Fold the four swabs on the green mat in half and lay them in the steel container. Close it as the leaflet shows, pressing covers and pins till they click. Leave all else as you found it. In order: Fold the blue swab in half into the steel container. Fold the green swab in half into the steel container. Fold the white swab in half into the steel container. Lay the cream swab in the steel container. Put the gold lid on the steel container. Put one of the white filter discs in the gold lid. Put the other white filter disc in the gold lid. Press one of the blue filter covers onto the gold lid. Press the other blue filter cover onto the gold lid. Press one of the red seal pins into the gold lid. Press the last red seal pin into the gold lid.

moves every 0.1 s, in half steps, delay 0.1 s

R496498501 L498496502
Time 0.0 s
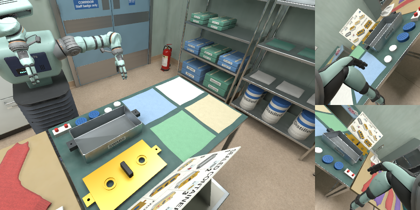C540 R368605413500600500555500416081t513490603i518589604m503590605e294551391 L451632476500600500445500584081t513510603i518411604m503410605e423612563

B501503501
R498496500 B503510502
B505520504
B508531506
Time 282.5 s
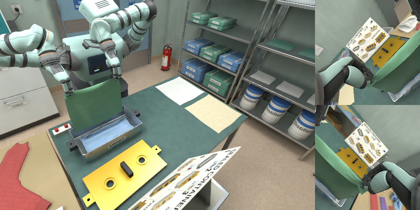C540 R420600380501600500565499424000t513532604i517544605m504544605e332574400 L458600412501600500435500576000t512466603i518455605m504455603e490545488

R500534502 L500536502
R504532499 L504534499
R509530493 L509530493
R514528488 L514528488
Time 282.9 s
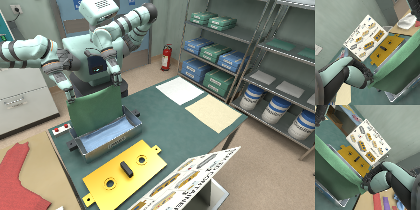C540 R420608379501600500565499424000t513532604i517544605m504544605e331576400 L458608411501600500435500576000t512466603i518455605m504455603e491548486

R517526485 L517526485
R519524483 L519524483
R517524483e516494491 L519524483
R517524483 L517524483
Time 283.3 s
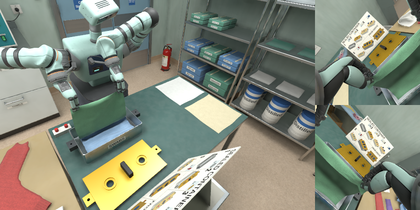C540 R424615375500600500565500424000t513532604i517544605m504544605e334576398 L462615407500600500435500576000t512466603i518455605m504455603e493552482

R517522483 L517524483
R518524481 L520526481
R520524481 L520526481
R519524483 L517524483
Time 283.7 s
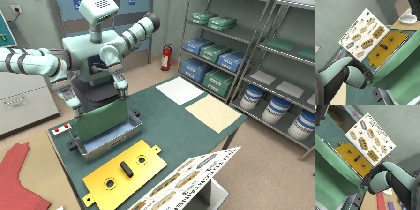C540 R428621370500600500565500424000t513532604i517544605m504544605e338576395 L466621402501600500435500576000t512466603i518455605m504455603e495557479

R517522483 L517524483
R517524483 L519524483
R518524481 L519524483
R519524483 L517524483
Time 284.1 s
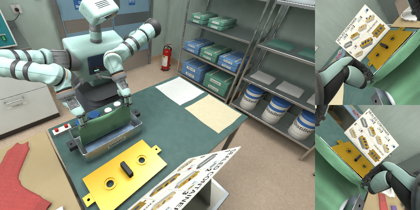C540 R432628366500600500565500424000t513532604i517544605m504544605e342576393 L470627398500600500435500576000t512466603i518455605m504455603e496562475

R519524483 L517524483
R514524488 L514524488
R507522495 L507524495
R497520506 L497522506
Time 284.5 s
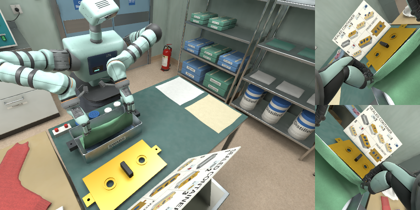C540 R436634362500600500565500424000t513532604i517544605m504544605e347577390 L473634394500600500435500576000t512466603i518455605m504455603e497567473

R487520516 L487522516
R481520525 L481520525
R479520527 L481520527
R481522525 L481522525
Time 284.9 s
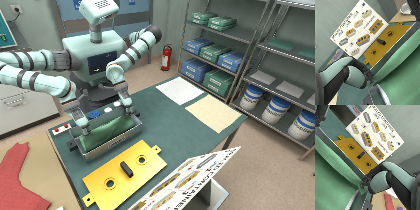C540 R433639365501600500565499424000t513532604i517544605m504544605e345579390 L471639397501600500435501576000t512466603i518455605m504455603e497568472

R481524525 L481524525
R482524523 L481524525
R482524523 L482524523
R484520522 L484520520
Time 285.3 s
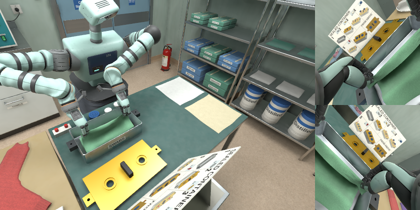C540 R429645370501600500565499424000t513532604i517544605m504544605e342581391 L466645402501600500435501576000t512466603i518455605m504455603e496569471

R489516518 L487516518
R492512513 L491512515
R494506509 L494508509
R497502506 L497502508
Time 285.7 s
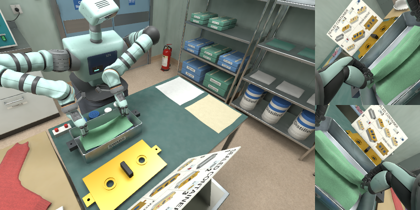C540 R426649373501600500565499424000t513532604i517544605m504544605e340582392 L464649405501600500435501576000t512466603i518455605m504455603e495569470

hold
R499496504
hold
hold
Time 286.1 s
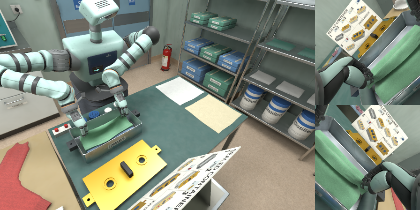C540 R426650373501600500565499424000t513532604i517544605m504544605e339582392 L463650405501600500435500576000t512466603i518455605m504455603e495570470

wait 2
R497500506504500503500 L497500506503500505500
R494504509507500505500e511494498 L494504509507500507500
R492508513510500510500 L492508513510500510500
R491510515514500513500 L489510514514500513500
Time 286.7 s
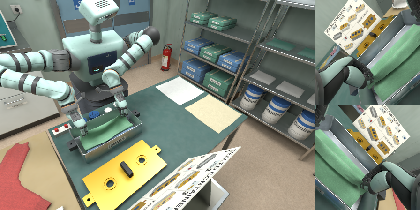C540 R425651374499600503565503424000t513532604i517544605m504544605e340582392 L463651406498600503435497576000t512466603i518455605m504455603e495570470

R489514514516500515500 L491514515516500515500
R489514514516500515500 L492516513516500515500
R494512511514500513500 L492514511514500513500
R497508508511500508500 L495508507511500508500
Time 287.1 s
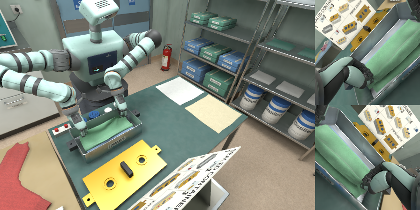C540 R423654377488598514564518425000t513532604i517544605m504544605e342581391 L460654409487598514436481574000t512466603i518455605m504455603e498574469

R497502506 L499502506
R499498504 L499498504500500502500
hold
hold
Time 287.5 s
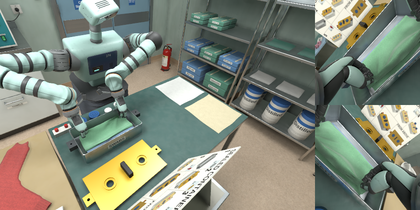C540 R422656378485597519563524426000t513532604i517544605m504544605e344581390 L459656410483597519437475573000t512466603i518455605m504455603e499576469

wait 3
R500498502
hold
R500498502500500502500
hold
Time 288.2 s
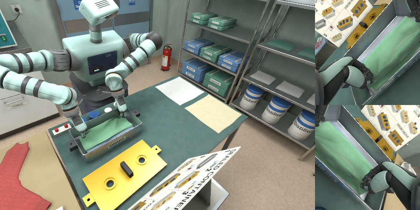C540 R422656378485597519563524426000t513532604i517544605m504544605e344581390 L459656410483597519437475573000t512466603i518455605m504455603e499576469

hold
R502494502498500498500m500496498 L502496500i499511496
R502490500t501508497i500496498m500501499 L504492501498500498500t501495498i500505498m499498501
R502490498498500498500t500494500i501509500m500511500 L504492501496500497500t501508501i500492500m499489502
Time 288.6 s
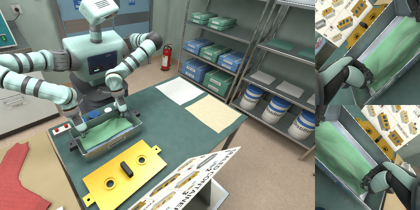C540 R422656377485597518563524426000t513532604i517544605m503544605e344581390 L460655410484597519437475573000t512466603i517455605m504455603e499576469

R504492499496500497500t500485501i501517500m500517500 L504492499496500497500t500517501i500483500m499483502
R504492499t499482501i501518500m500517500 L504492499t500519501i500481500m500485501
R504492499496500499500t499487501i500513500 L502492498498500498500t500513501i500487500
R504492499496500497500i500505500m500505500 L502492498496500497500i500495500
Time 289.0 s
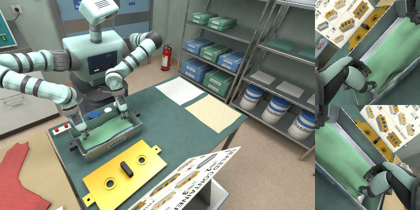C540 R423654376486598517563522426028t513520604i518560605m503560605e344581390 L461654409485597517436478574029t512481604i518440605m503439605e499575469

R502492500t500498500 L502492500
R502492500 L502494500
L502496502
hold
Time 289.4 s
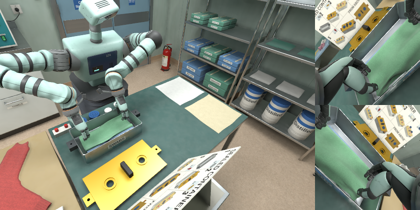C540 R424653376487598516564520426034t513516604i518563605m503563605e344581390 L461653408486598516436479574034t513484605i518437605m504437605e499574470

hold
hold
R499492504498500498500 L500492502498500498500
R500486502496500497500 L500484502496500497500
R500478502494500497500 L500478502494500497500
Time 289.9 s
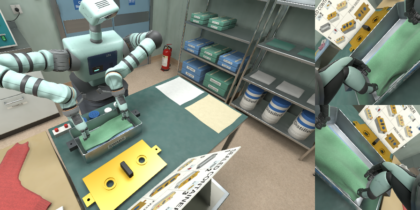C540 R424653376488598515564519426034t513516604i518563605m503563605e343581390 L461653408487598515436480574034t513484605i518437605m504437605e498574470

R500472502495500495500 L502474502495500495500
R502466502493500495500 L502468502493500493500
R502462502491500494500 L502460500491500492500
R502460500491500492500 L502458500491500492500
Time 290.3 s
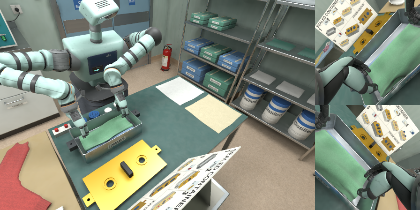C540 R424648375491599511564514425034t513516604i518563605m503563605e341580392 L461648408491599511435486575034t513484605i518437605m504437605e497570471

R502460500493500493500 L502460502493500495500
R500464502493500495500 L502466502493500495500
R502470502495500495500 L502472500495500495500
R502478502496500497500 L502478502497500495500
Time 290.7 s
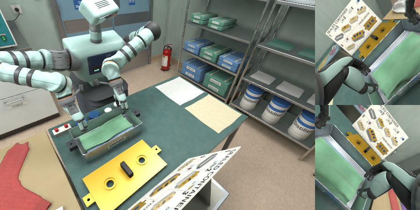C540 R424640375496600505565506424034t513516604i518563605m503563605e337579394 L462640407495600505435493576034t513484605i518437605m504437605e496565474

R500484502496500497500 L502484502496500497500
R500490502 L500490502
hold
R502496502
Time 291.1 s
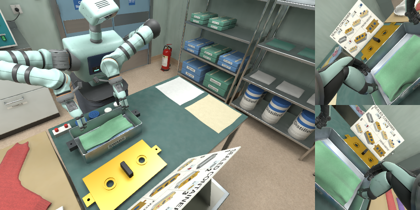C540 R425637375498600503565503424034t513516604i518563605m503563605e336579395 L462637407498600503435496576034t513484605i518437605m504437605e495563475

hold
hold
hold
B499503500
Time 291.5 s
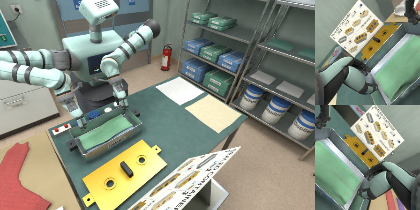C540 R425637375498600503565503424034t513516604i518563605m503563605e336579395 L462637407498600503435496576034t513484605i518437605m504437605e495563474

B495510500
B489520500
L504494511 B483531500
B478540499
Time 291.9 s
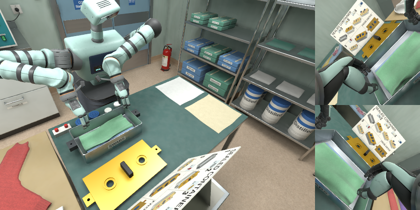C540 R427638380499600503565503424034t513516604i518563605m503563605e338579399 L464637412498600503435496576034t513484605i518437605m504437605e497562480

B475547499
B472552500
B471555500
B471555499
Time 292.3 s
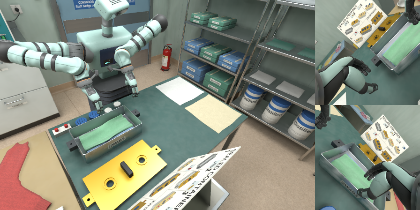C540 R436637404498600502565503424034t513516604i518563605m503563605e347579421 L474637436497600503435496576034t513484605i518437605m504437605e506562501

B472553499
B474549500
B477543500
B481535500
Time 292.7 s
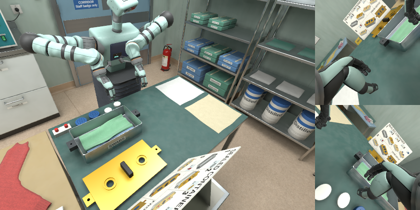C540 R446637429498600502565503424034t513516604i518563605m503563605e356579446 L483636461497600502435497576034t513484605i518437605m504437605e515563525

B486526500
B492515500
hold
hold
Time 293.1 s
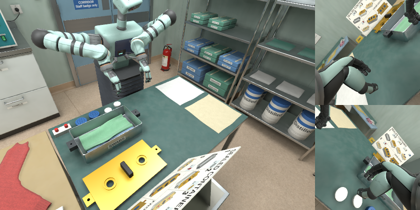C540 R450636439498600502565503424034t513516604i518563605m503563605e361579459 L488636471497600502435497576034t513484605i518437605m504437605e521563538

hold
hold
hold
hold
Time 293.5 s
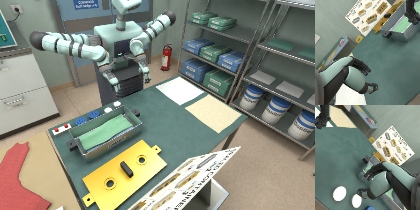C540 R449637438499600503565503424034t513516604i518563605m503563605e361579459 L487637470498600503435496576034t513484605i518437605m504437605e520563538

hold
hold
hold
hold
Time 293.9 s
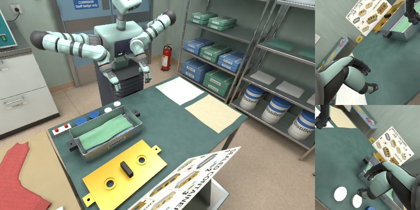C540 R450637438498600503565503424034t513516604i518563605m503563605e361579459 L487637470498600503435496576034t513484605i518437605m504437605e520563538

R510496512t500496500i500504500m500504500 L510498512t500503500i500497500m500496500
R521496522t500493500i500507500m500506500 L521498522t500506500i500494500m500493500
R531498530t500494500i500506500 L531500530m500494500
R540500537498500500500 L540500537
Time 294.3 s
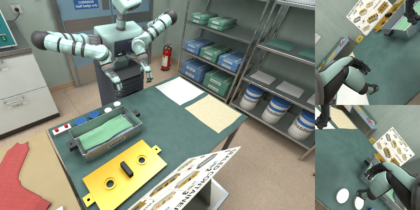C540 R453637441498600502565503424043t512512604i518567605m503567605e363579457 L490637473497600502435497576041t513487605i518434605m503433605e523562539

R551502547 L551500547498500498500
R559502555 L559502555
R563500558498500498500 L563502558
R565500560e588484483 L563502558500500498500
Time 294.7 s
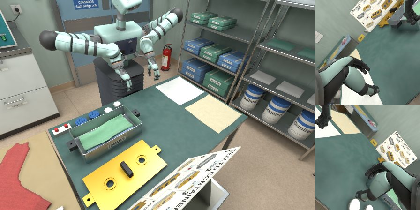C540 R464638451499600501565502424047t512510604i518569605m503569605e376576452 L502638483498600501435498576046t512490605i518431605m503431605e532561548

R563500560e595484490 L563502556498500498500
R561500557498500498500 L563502556
R561502555 L563500558
R561502557 L561502557500500498500
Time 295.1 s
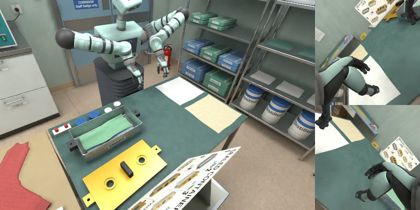C540 R479639463500600500564500424047t512510604i518569605m503569605e397573450 L516639495499600500435499576046t512490605i518431605m503431605e544562563

R563502558498500500500 L561502555
R563502558498500498500 L561502555498500498500
R561500557 L563502556
R559502555498500498500 L561502555
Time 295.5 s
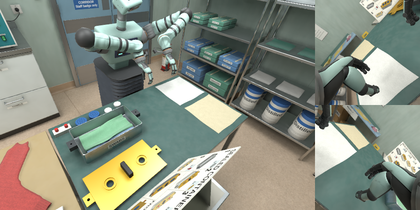C540 R493640476500600499564499423047t512510604i518569605m503569605e418572452 L531640507500600499436501576046t512490605i518431605m503431605e553566581

R559504555 L560504553500500498500
R558508553 L558508553498500498500
R553520548 L555520548
R545534542 L547534543
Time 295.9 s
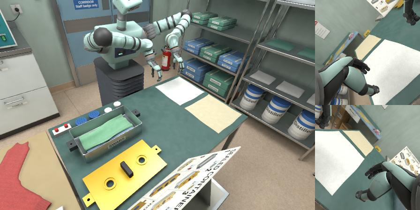C540 R507642488500600499564499423047t512510604i518569605m503569605e436572460 L545642519501600498436502577046t512490605i518431605m503431605e557572601

R535540532 L535540532
R526538523 L526538525
R517530517 L517530517
R510520512498500498500 L510520512
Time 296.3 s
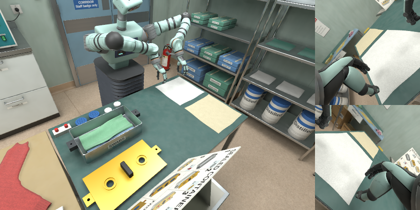C540 R515651494500600499564499423047t512510604i518569605m503569605e448578466 L553651526501600498436502577046t512490605i518431605m503431605e558579611

R503510507 L503508507
hold
L498496500
hold
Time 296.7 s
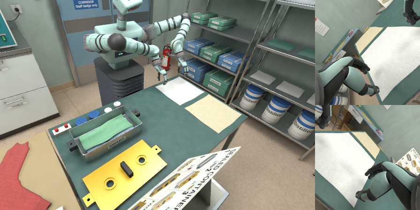C540 R516654496501600498564498423047t512510604i518569605m503569605e451580467 L554654527501600498436502576046t512490605i518431605m503431605e558580612

R498496500
hold
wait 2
L494496499
R494498499 L494496497
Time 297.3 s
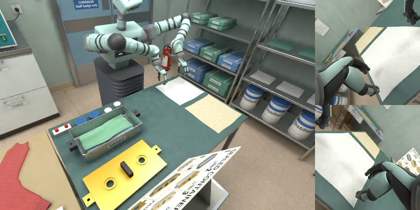C540 R517653496501600498564498423047t512510604i518569605m503569605e451580467 L554654527501600498436502576046t512490605i518431605m503431605e558580612

Le500492490
L496496499
R498496500
hold
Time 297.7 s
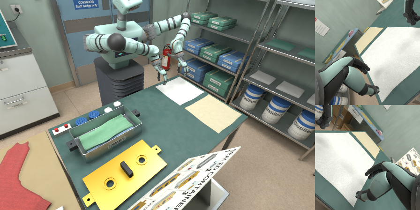C540 R516654495501600498564498423047t512510604i518569605m503569605e450580467 L554653527501600498436502577046t512490605i518431605m503431605e558579611

R498500500 L498500502
R496506499 L498506500
R496514499 L498514498
R498522500 L498522498502500500500
R498526498502500500500 L496526497
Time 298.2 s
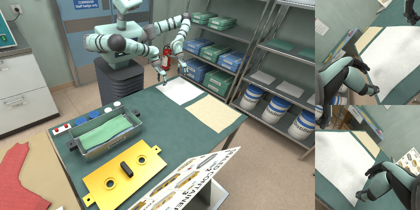C540 R516656495501600498564498423047t512510604i518569605m503569605e451581467 L554656526501600498436502576046t512490605i518431605m503431605e559580610

R498528498 L496528499
R496526499 L498524500
R496518499 L498518500
R496510499 L496510499
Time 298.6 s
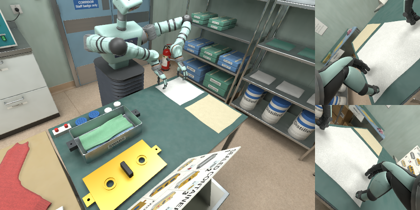C540 R516662495501600499564498423047t512510604i518569605m503569605e452586467 L554662526501600499436501577046t512490605i518431605m503431605e560582607

L496502499500502500500
R498498502
hold
hold
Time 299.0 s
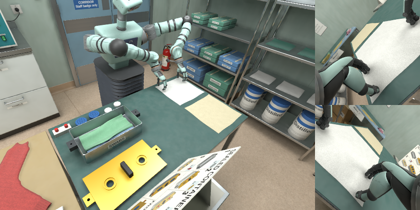C540 R516664495501600499564498423047t512510604i518569605m503569605e452587467 L554664526500600499436501577046t512490605i518431605m503431605e561583606

R498498500 L498498500
R498500500 L498500500
L498502502
R496500499 L498502502
L498502502
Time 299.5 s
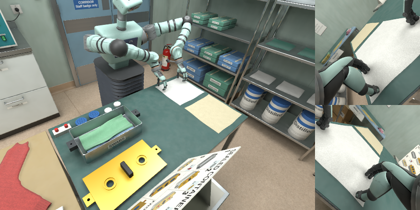C540 R516664495501600499564498423047t512510604i518569605m503569605e453587467 L554665526500600499436501577046t513490605i518431605m503431605e561584606

R498500502 L498504500t500501500
R498502500 L498502500
R498502500
R498504500t500499500
